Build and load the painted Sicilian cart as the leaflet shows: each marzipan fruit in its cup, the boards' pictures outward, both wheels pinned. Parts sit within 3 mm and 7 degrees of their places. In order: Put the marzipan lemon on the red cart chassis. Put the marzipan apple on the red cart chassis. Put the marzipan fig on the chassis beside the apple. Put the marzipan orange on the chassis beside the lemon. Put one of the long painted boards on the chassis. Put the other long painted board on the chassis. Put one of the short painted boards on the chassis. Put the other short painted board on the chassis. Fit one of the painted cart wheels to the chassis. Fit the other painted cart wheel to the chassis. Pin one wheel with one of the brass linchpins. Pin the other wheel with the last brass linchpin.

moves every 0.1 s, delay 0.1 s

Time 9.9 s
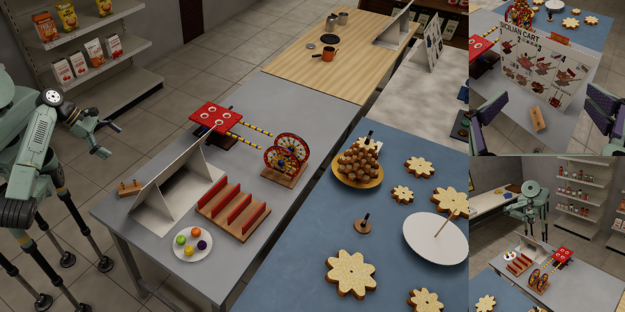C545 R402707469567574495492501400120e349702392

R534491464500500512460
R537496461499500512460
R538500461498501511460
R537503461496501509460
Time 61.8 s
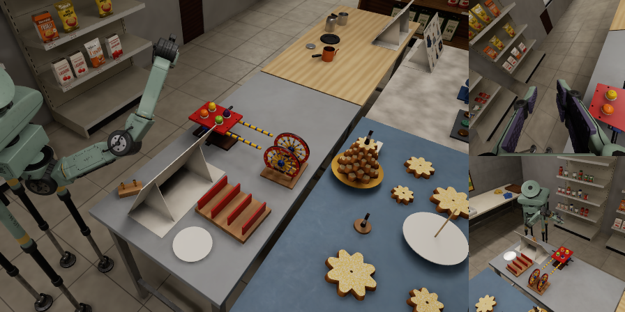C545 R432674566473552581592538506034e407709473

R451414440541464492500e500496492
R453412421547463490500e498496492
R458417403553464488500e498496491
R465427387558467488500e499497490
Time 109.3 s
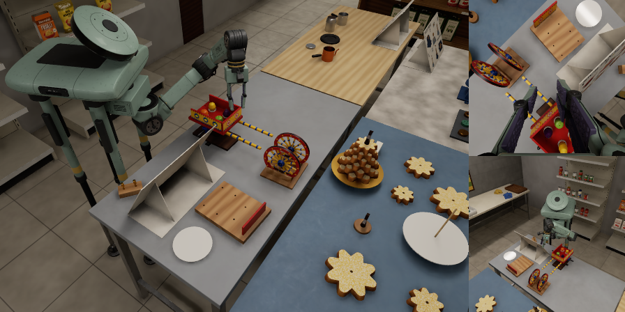C545 R510703521501597475401497485034e475703595

R509519468496513506500e512503483
R511525458495516508500e516504475
R511530449493518508500e518506471
R511536442491519508500e519507467
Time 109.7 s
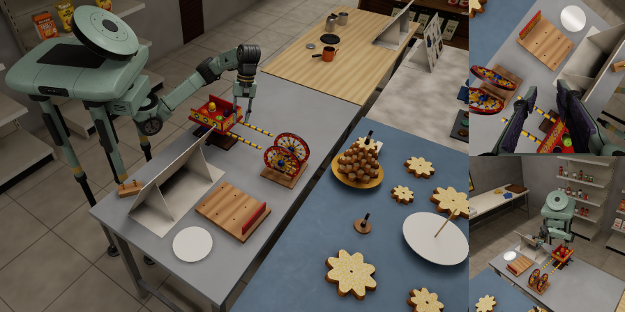C545 R514713504484594470401486508034e481704585

R512541437489520508500e518508462
R511544435488519507500e517509459
R510547433488517505500e515510457
R510547435488515502500e512509457
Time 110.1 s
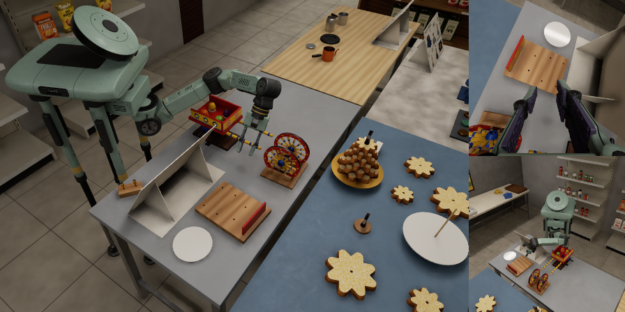C545 R519732476464586463410479538034e489708567

R510546439488513500500e508508457
R510544445489511497500e505508460
R509541452490509495500e503507465
R509537458491507494500e501506468
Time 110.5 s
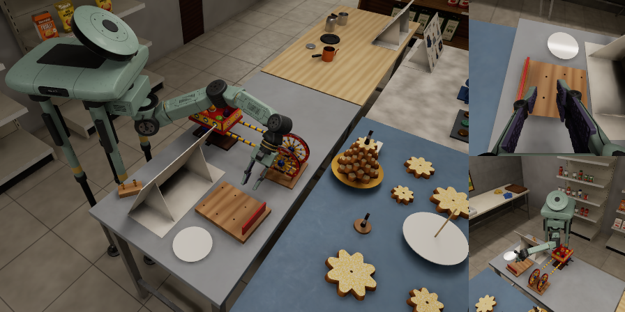C545 R523751452458580457418487556034e492712548

R509529466493505494500e498504475
R507523473494504494500e499503479
R505516482496503495500e498501487
R503509491498501496500
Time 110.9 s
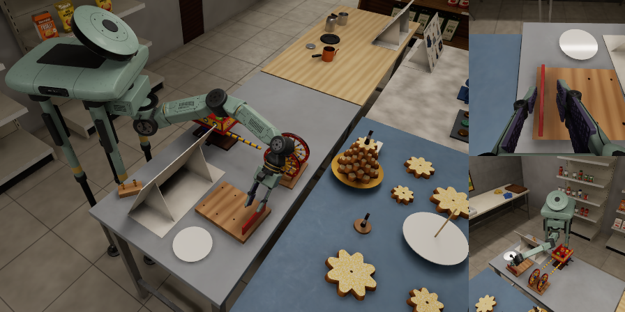C545 R525762440461580454422498562034e491714538

R502503496499500498500
hold
hold
hold
R500506501
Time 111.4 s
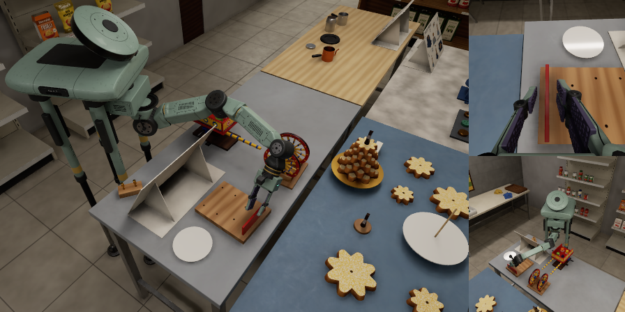C545 R526762439462580453422500562034e491714538

R500513501
R500519500
R500520500
R501518501
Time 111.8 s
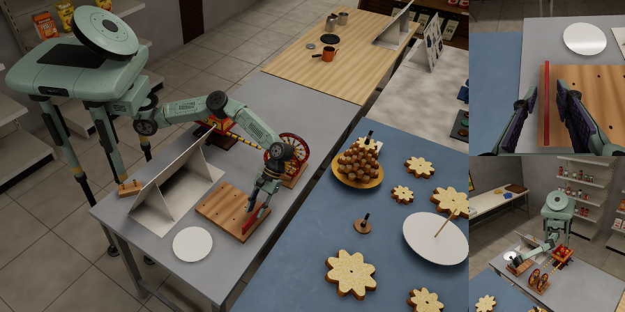C545 R526768439462580453422500562034e492717539

R501514501
R500508500
hold
hold
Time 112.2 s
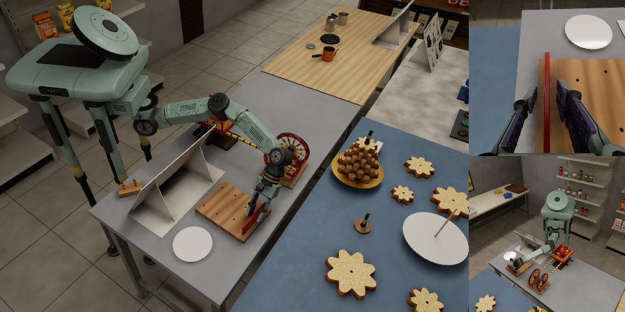C545 R526773440462580453422500562034e493719539

R500500500499500500466
hold
hold
hold
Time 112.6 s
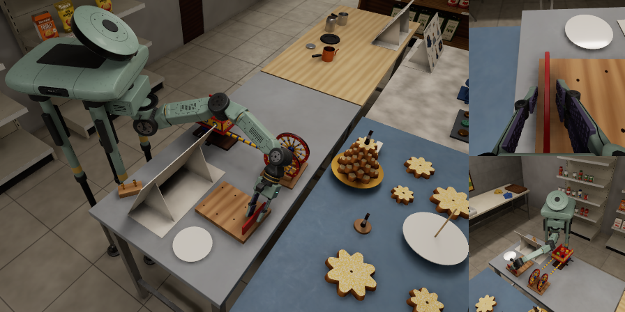C545 R526773440463580452422500562025e493719540

hold
hold
hold
hold
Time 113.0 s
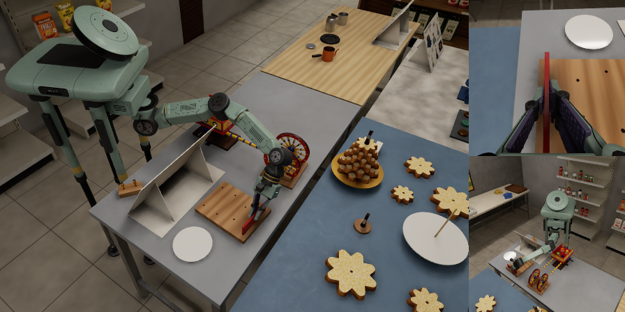C545 R526773440462580453422500562008e493719540

hold
hold
hold
hold
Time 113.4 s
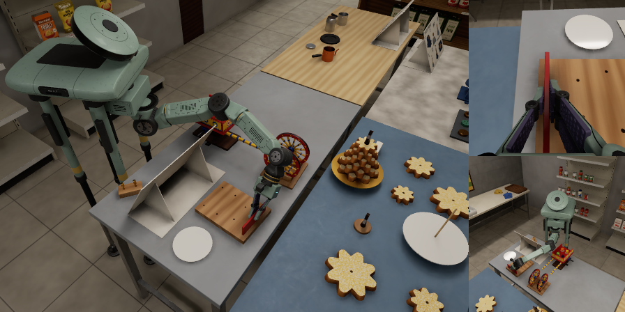C545 R526773440462580453422500562007e493719540

R500493500
R500485500
R500475500e495486496
R499468501e494484496
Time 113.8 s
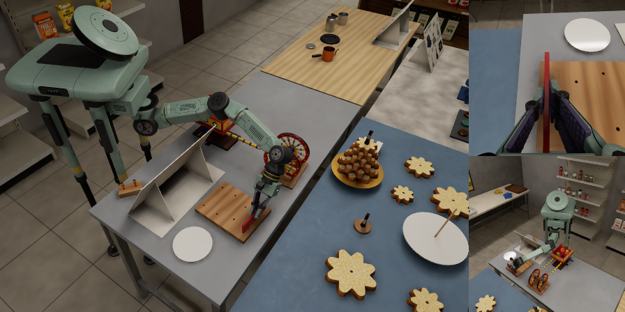C545 R526768440462580452422500562007e492716539

R498459502501500498500e495487500
R497453504502500497500e496492503
R495451506502500496500e496492506
R493453508502499495500e498492507
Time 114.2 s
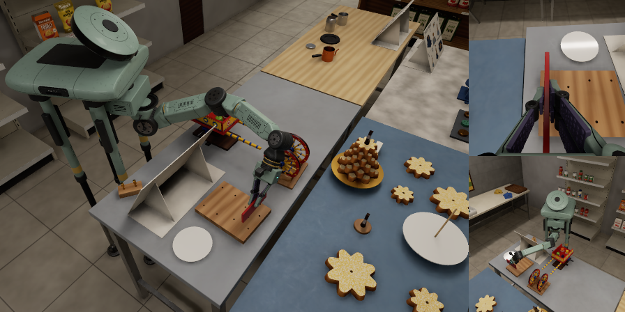C545 R525748441466582454422503562007e490711540

R492453509502499495500e497492507
R491452510502499495500e497493504
R491457508501500496500e497495500
R493465507501500498500e496493497
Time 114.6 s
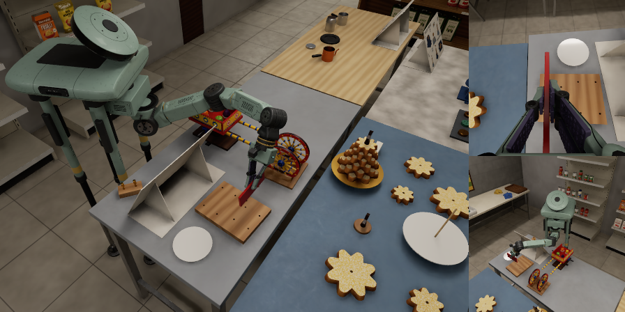C545 R521728445473585455421507561007e489708542

R496475505501500499500
R497483503
R498492501
hold
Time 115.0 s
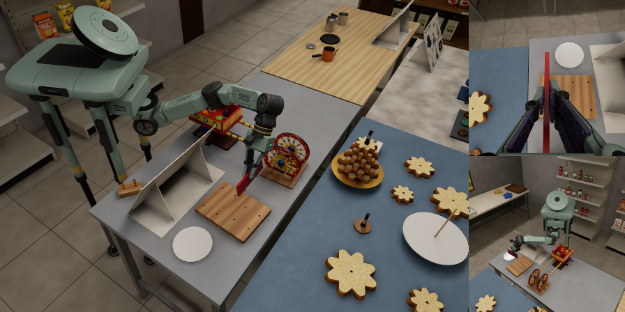C545 R520721447474586456421508561007e487705541

R500500500
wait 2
B498505500
B495512500
B491521501
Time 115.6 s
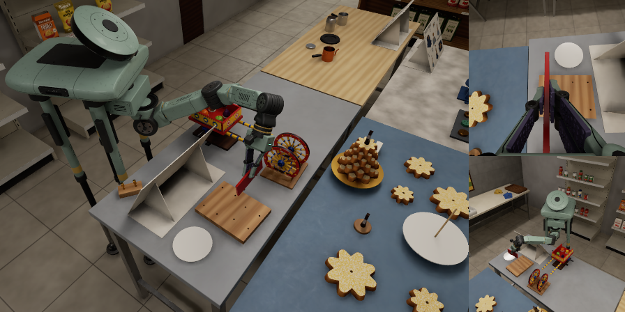C545 R519721449474586456421507561007e487705543

B488529501
B485535501
B484536501
B484536501
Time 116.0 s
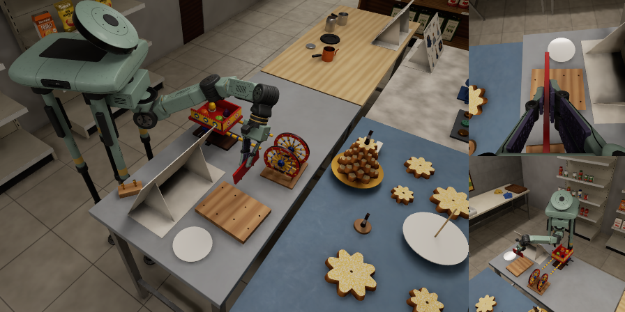C545 R516721464474586456421508561007e484705558

B485535501
B487531501
B489526501
B493517500
